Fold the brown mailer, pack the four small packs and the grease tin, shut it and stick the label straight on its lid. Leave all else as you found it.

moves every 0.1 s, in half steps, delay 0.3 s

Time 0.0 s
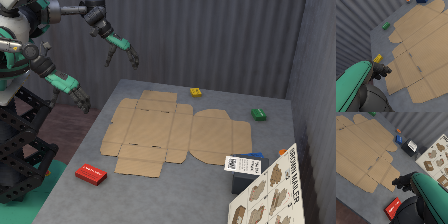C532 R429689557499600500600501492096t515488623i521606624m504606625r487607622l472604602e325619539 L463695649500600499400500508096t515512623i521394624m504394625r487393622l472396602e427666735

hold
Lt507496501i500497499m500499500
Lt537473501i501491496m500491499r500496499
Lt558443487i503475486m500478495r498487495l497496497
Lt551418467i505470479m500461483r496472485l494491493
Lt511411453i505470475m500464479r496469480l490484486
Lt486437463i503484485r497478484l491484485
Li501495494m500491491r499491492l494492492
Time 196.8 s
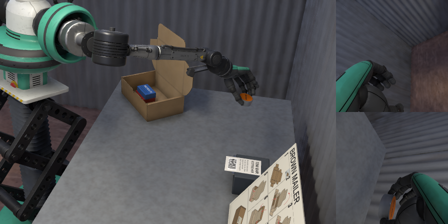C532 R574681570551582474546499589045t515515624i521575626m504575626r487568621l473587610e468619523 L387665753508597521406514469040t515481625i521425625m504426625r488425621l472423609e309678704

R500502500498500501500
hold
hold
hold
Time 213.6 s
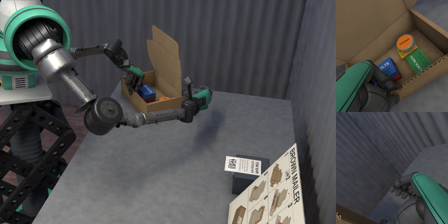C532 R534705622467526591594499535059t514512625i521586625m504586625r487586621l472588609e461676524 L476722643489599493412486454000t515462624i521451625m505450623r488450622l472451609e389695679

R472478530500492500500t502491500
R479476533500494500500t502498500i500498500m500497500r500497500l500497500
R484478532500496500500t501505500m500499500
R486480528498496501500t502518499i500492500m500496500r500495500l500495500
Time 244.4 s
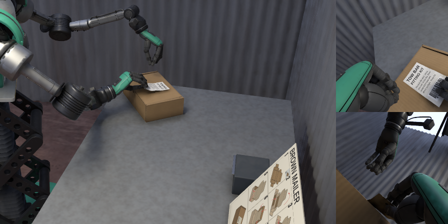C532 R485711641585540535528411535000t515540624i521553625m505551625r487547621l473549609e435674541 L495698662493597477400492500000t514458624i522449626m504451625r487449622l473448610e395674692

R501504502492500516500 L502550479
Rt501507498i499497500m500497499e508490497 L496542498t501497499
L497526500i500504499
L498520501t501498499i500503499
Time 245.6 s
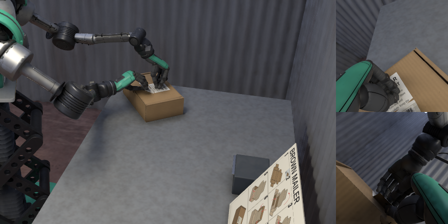C532 R485714641577555531542419541000t514540624i521554626m504551625r487547621l473549609e436672538 L501713643492598481406486470000t514459624i521449626m504451624r488450622l473448610e403676676

hold
R500500503 L497510500
Ri500496498
Lt500498499
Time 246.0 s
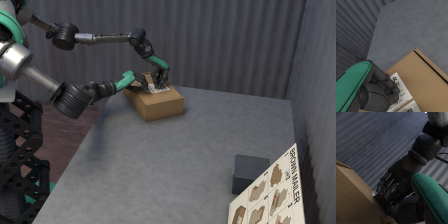C532 R485714641577555531542419541000t514540624i521554626m504551625r487547621l473549609e436672538 L502713643492598481406487470000t514459624i521449625m504451624r488450621l473448610e403676676

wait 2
R500496503t501504499i500498500m500499500 L497512500
R498490501t500499500i500500501m500499500
R496488501i500501500m500501500r500501500l500501500
R493488500t500499500i500502500m500502500r500502500l500502500 Li500501500
R490488497t500499499i500503499m500504500r500503500l500503500
R492492496t500499499i500504500m500504500r500504500l500504500
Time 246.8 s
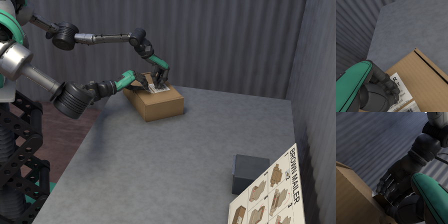C532 R485713641577556530542419542000t515539625i521554626m504551625r487547621l473549609e437672538 L502713643492598481406487470000t514459624i521450625m504452624r488450621l473448610e403676676

Rt500496499i500507500m500509500r500511500l500510500 Li500499500m500498501
R496496498t500496499i500505500r500511500l499510500
Rr500509500l500506500 Li501498500
Rl500505500
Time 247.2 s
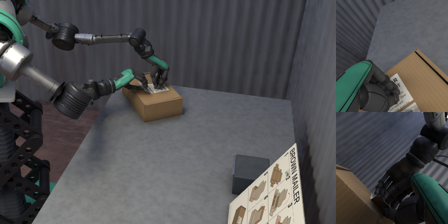C532 R484712641577556531542419542006t515534625i521556626m504554625r487550621l473552609e437671538 L501714643492598481406486470000t514461624i521452625m504453623r488451620l473448610e403677676

Rt499500499 L498510501
Rl500503500 L506512508
L513512515t500497499
Rt499501499 L517512520
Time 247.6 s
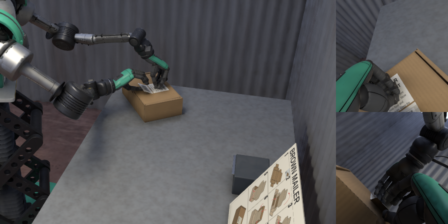C532 R484711641577555531542419541017t516530624i521561626m504561625r487561621l473561609e437671537 L501714643492598481406486470000t514460624i522451625m504453623r488451620l473448610e403677676

L515512521
Rt499502500 L517514523
L517514520501500502500t500497498
Rt499502500 L515514504
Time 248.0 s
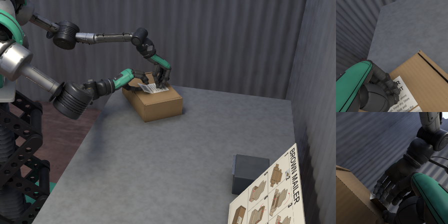C532 R484711641577555531542419541017t515529624i521561626m504561625r487562621l473564609e437671537 L504714645492598481406486470000t514460624i522452624m504453623r488452620l473448610e404675676

Rt499502500 L512516486
Rt499502500 L500514483t500497499
L485516486
L476516488i500497501
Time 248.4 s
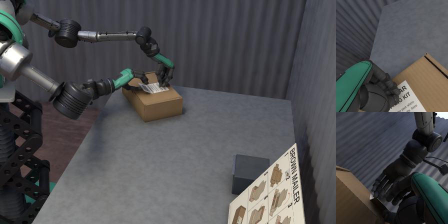C532 R483711641577555531541419541016t515531624i521561626m504561625r487562621l473564609e437671537 L507714648491598481406486470000t514461623i521453624m504454623r488452620l473448610e407673674

Rt501500500 L472518488i500498501
L471518491
Rt500499500 L471518491
L481518494
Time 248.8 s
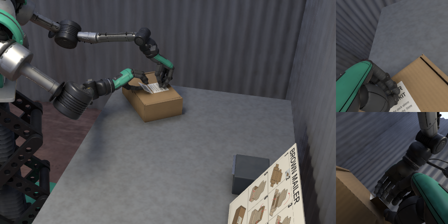C532 R483711641577555531542419541014t514533624i521561626m504561625r487562621l473564609e437671537 L506713645492598482406487470000t514460623i522450625m504452623r488450621l473448610e406674674

Rt500498501 Lt500498500i500501500
hold
Lt500497500
hold
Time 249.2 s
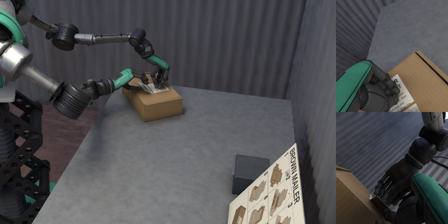C532 R483711641577555531542419541014t515533624i521561626m504561625r487562621l473564609e437671537 L502713643493598481406487470000t514460623i522449625m504451624r488450621l473448610e403677676

R496498498t500501500
R489496495
hold
R497500500
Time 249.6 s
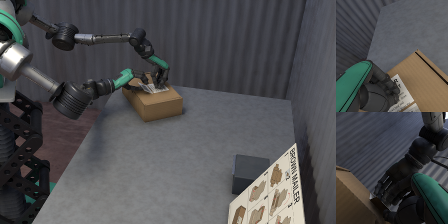C532 R484711641577555531542419541016t515531625i521561626m504561625r487562621l473564609e437671537 L502713643493598481406487470000t514460624i522450625m504451624r488450621l473448610e403677676

hold
Lt500497499
hold
Li499501499
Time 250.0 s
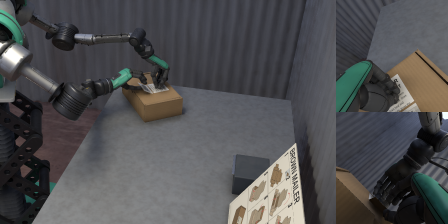C532 R482711640577555531542419541014t515532625i521561626m504561625r487562621l473564609e436671536 L502713643493598481406487470000t514459624i522450625m504451624r488450621l473448610e403677676

hold
R504502502
L493516500
R501500502
hold
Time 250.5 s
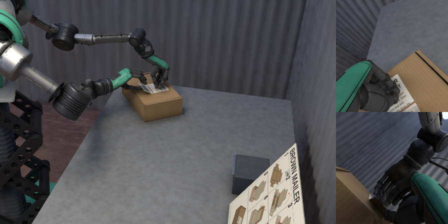C532 R482711640577555531542419541014t515532625i521561626m504561625r487562621l473564609e436671536 L502713643493598481406487470000t514459624i521450625m504451624r488450621l473448610e403677676

Li500502500
R493498498t500498500i500502500m500502500r500502500l500502500
R479496491
R472490471t500495500i500505500m500505500r500505500l500504500e498490470
R471480444l500504500e497480445
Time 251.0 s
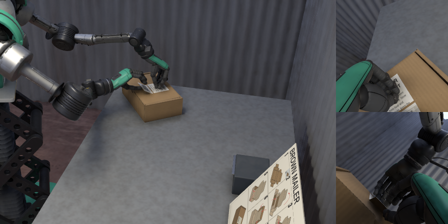C532 R482711640577555531542419541014t515532625i521561626m504561625r487562621l473564609e436672536 L502713643492598481406487470000t514459624i521449625m504451624r488450621l473448610e403677676

R482474424t500496500i500504500m500504500r500504500l500504500e493472423
R497476411t500496500i500504500m500504500r500504500l500504500e488466412
R517474405e483458409 L496518501
R535476405e478452412
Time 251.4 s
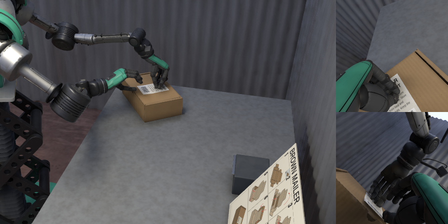C532 R477708634577555531542419541023t515528625i521565626m504566625r487566621l473568609e436670529 L502713643492598481406487470000t514459624i521450625m504451624r488450621l473448610e403676676

R534482428
R520492466
hold
R501500502
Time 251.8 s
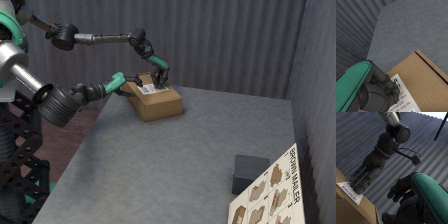C532 R479702614577556531542419541030t515525625i521569626m504569625r487570621l473571609e432661511 L502713643493598481406487470000t514459624i521450625m504451624r488450621l473448610e403676676

hold
L488516497
L476512491
L465510486
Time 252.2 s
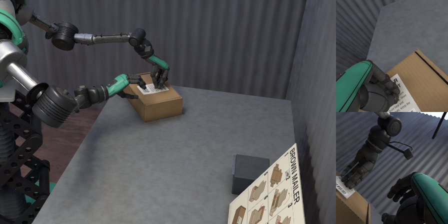C532 R481701609577555531542419541030t515524625i521569626m504570625r487570621l473572609e431659507 L502713643493598481406487470000t514459624i521450625m504451624r488450621l473448610e403676676

L464510484
L464508484
L464506484
L465506483500502503500
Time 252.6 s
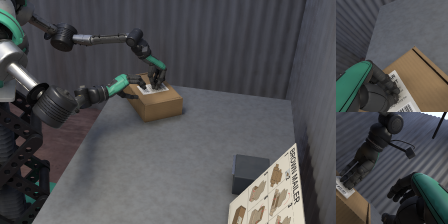C532 R481701609577556531542419541030t515524625i521569626m504570625r487570621l473572609e431659507 L498713641492598481406487470000t514459624i521450626m504451624r488450621l473448610e401679677

L467506485
L469506495t501496499
L476506515
L492506526500500503500
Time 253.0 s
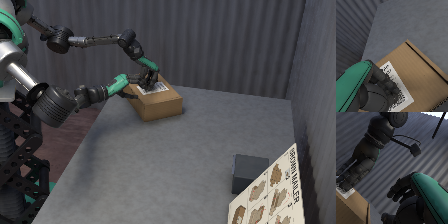C532 R481701609577556531542419541030t515524625i521569626m504570625r487570621l473572609e431659507 L491714638492598481406486470000t514459624i521450626m504451624r488449621l473448610e397682678

L514506527
L531506522
L536506518
L536506518
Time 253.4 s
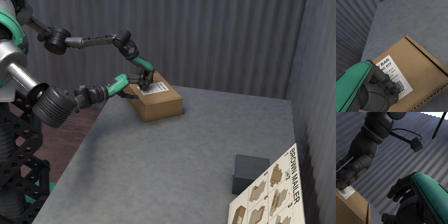C532 R481701609577556531542419541030t515524625i521569626m504570625r487570621l473572609e431659507 L486714639491598481406486470000t514459624i521450626m504451624r488450621l473448610e393683681

L536506518t500496499
L529506516
Lt500496499
L504508505t501496499
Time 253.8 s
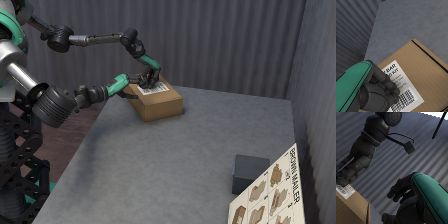C532 R481701609577555531542419541030t515524625i521569626m504570625r487570621l473572609e431659507 L492714643491598481406485470000t514460624i521451625m504452624r488450621l473448610e397680679

hold
Li500499500
L501490512t500498499i500497500m500497501r500497501l499498500
L500458527500500500500t500506500i501489502m500490502r499491501l500494500
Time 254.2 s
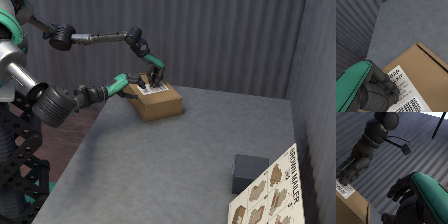C532 R481701609577555531542419541030t515524625i521569626m504570625r487570621l473572609e431659507 L497714645491598481406485470000t514460624i521452625m504452624r488451621l473448610e400679678

L497436544498508497500t500515500i501483501m500487501r500483501l499487500
L488438558495522494500t500517500i500483500m500483500r500487500l500486500
L481450569493536490500m500487500r500490500l500491500
L475462578491548487500r500494500l500492499
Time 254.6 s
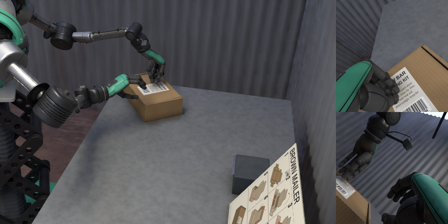C532 R482701609577556531542419541030t515524625i521569626m504570625r487570621l473572609e431659507 L497708649491598481405486471001t514462624i522445626m504446625r487445622l473444610e400678680

L473468584491554487500t501501501r500496500
L472468587489556488500l500496500
L480474567490544490500
L489488533495520494500
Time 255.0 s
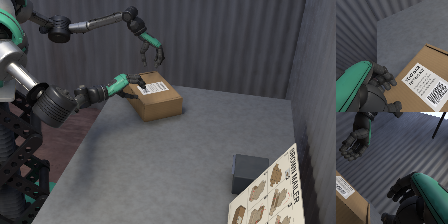C532 R481701609577556531542419541030t515524625i521569626m504570625r487570621l473572609e431659507 L493698665493597478400493500030t514476624i521431625m504431625r487431622l472431609e394676692

hold
hold
L502500499498500501500
L500500500
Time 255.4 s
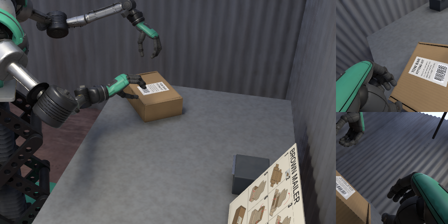C532 R481701609577556531542419541030t515524625i521569626m504570625r487570621l473572609e431659507 L489694676494597476403500525030t514476625i521430625m504431625r487430622l472428609e389673699

hold
R497488492t500497500i500502500m500502500r500502500l500503500 L493492500t501502500i500498500m500498500r500497500l500498500
R491468477 L481480501
R485448466t500496500i500504500m500504500r500504500l500504500 L471468504t500504500i500496500m500496500r500496500l500496500
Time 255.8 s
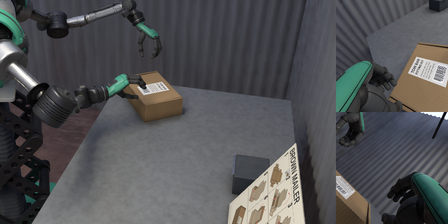C532 R481701609577556531542419541030t515524625i521569626m504570625r487570621l473572609e431659507 L489694676493597475403500525030t514476625i521430625m504431625r487430622l472428609e389673699

R480438460500498500500t500497500i500504500r500504500l500503500 L465462503t500504500m500496500r500497500
R483442463t500496500i500504500m500504500r500504500l500503500 L468464504t500504500i500496500m500496500r500497500l500496500
R489456471t501496500i500504500m500504500r500504500l500504500 L475472503t500504500i500496500m500496500r500497500l500496500
R494474482 L487484502
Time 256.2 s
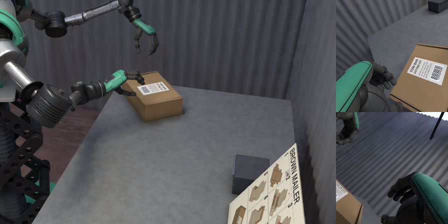C532 R479693604577556531542419541037t514521625i521572626m504573625r487573621l473575609e428655501 L485689677494597475403500525036t515479625i521427626m504428625r487427622l472425610e387673701

R498490494
Rt500499500 Lr500499500
L500500500
hold
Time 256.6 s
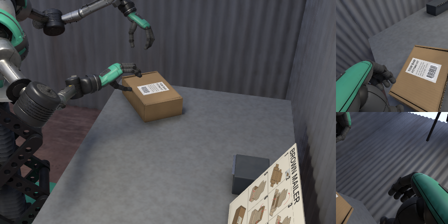C532 R477685599577556531542419542045t515517625i521577626m504577625r487577621l473579609e423649493 L480684677494597475403500525044t515483625i522423626m504423625r487423622l472421610e384672704

hold
hold
R499500498
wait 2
R500498500
Re506492501
hold
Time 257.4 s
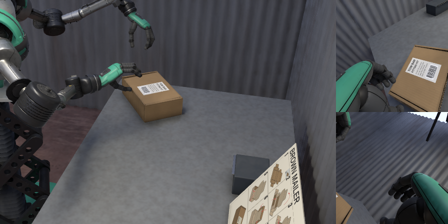C532 R477685599577556531542419542046t515517625i521577626m504577625r487578621l473579609e423649493 L480684677493597475403500525045t515483625i522423626m504423625r487423622l472421610e384672704

hold
hold
hold
hold
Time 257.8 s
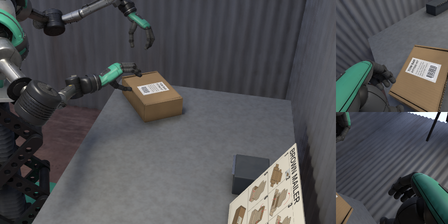C532 R477685599577556531542419542046t515517625i521577626m504577625r487578621l473579609e423648493 L480684677493597475403500525045t515483625i522423626m504423625r487423622l472421610e384672704

hold
hold
hold
hold
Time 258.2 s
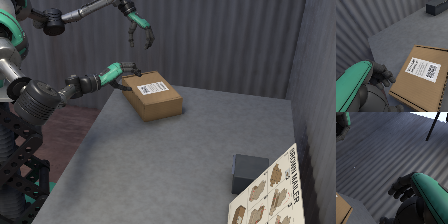C532 R477685599577556531542419542046t515517625i521577626m504577625r487578621l473579609e423648493 L480684677493597475403500525045t515483625i522423626m504423625r487423622l472421610e384672704

hold
hold
hold
hold
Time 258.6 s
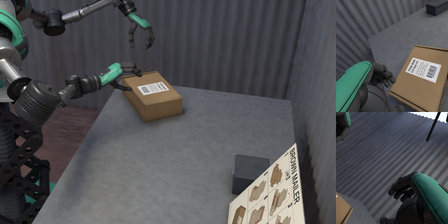C532 R477685599577556531542419542046t515517625i521577626m504577625r487578621l473579609e423648493 L480684677493597475403500525045t515483625i522423626m504423625r487423622l472421610e384672704

done
